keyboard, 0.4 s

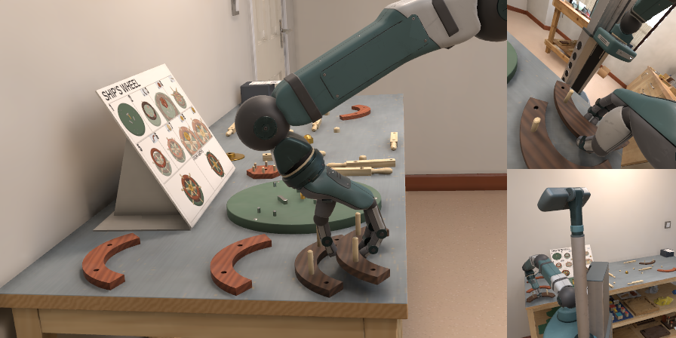R 115 381 959, 0 99 14, 100 1 -9, 29, tips 15 23 124, 24 68 125, 7 68 125. Base. Camera 417, -2 25 97, 100 7 0

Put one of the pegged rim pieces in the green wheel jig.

> d21 r35 w39 i9 e17 j8 x15
